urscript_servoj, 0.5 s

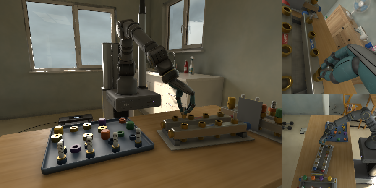R joints 22 34 25 91 18 30 -52, 585 41 124, -1 0 -100, 83 56 -1, 4, tips 13 31 105, 21 46 105, 6 48 105. Torso joints 573. Base. Camera 1050 -328 307, -90 39 -21, 39 92 0
servoj([0.3907, 0.5890, 0.4277, 1.5822, 0.3107, 0.5229, -0.9106])
rq_move(243)
set_thumb([0.013, 0.031, 0.105])
set_index([0.021, 0.046, 0.105])
set_middle([0.006, 0.048, 0.105])
set_torso([0.573])
set_base([0.000, 0.000, 0.0000])

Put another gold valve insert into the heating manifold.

servoj([-0.0102, 0.7283, 0.2615, 1.3300, 0.1716, 0.5118, -0.5499])
rq_move(255)
set_thumb([0.014, 0.041, 0.101])
set_index([0.019, 0.041, 0.103])
set_middle([0.005, 0.042, 0.103])
set_base([0.000, 0.000, -0.0002])
